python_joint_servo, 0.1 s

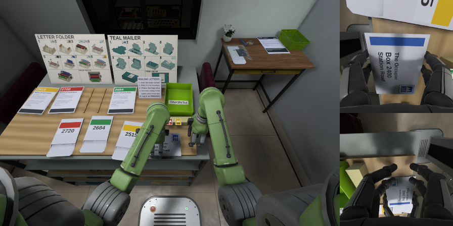R joints -10 -38 89 61 70 -151 -104, 408 -112 85, -5 11 -99, -100 1 6, 26, tips 19 -5 146, 18 38 147, -18 38 147, -18 -8 147. L joints -26 -33 76 66 53 -144 -98, 394 63 35, -1 8 -100, 100 -1 -1, 115, tips 18 66 147, 18 -65 148, -18 -65 148, -18 66 148. Torso joints 726. Base. Head 0 55. Camera 105 0 712, 57 0 -82, 0 -100 0
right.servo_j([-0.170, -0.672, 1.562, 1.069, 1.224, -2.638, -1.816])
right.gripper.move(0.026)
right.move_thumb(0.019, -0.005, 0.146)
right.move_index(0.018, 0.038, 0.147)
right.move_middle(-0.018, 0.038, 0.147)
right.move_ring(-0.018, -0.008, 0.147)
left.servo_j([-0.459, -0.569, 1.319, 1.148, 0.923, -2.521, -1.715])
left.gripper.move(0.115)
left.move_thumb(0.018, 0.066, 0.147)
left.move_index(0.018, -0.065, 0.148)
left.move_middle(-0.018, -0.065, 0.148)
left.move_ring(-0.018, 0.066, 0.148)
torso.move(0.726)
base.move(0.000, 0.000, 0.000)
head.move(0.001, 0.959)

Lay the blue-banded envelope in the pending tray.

right.servo_j([-0.164, -0.668, 1.559, 1.075, 1.216, -2.642, -1.823])
right.gripper.move(0.024)
right.move_thumb(0.019, -0.018, 0.147)
right.move_index(0.018, 0.021, 0.147)
right.move_middle(-0.018, 0.020, 0.147)
right.move_ring(-0.018, -0.020, 0.147)
left.servo_j([-0.461, -0.582, 1.347, 1.143, 0.929, -2.532, -1.680])
left.gripper.move(0.100)
left.move_thumb(0.018, 0.055, 0.150)
left.move_index(0.018, -0.045, 0.151)
left.move_middle(-0.018, -0.044, 0.151)
left.move_ring(-0.018, 0.046, 0.151)
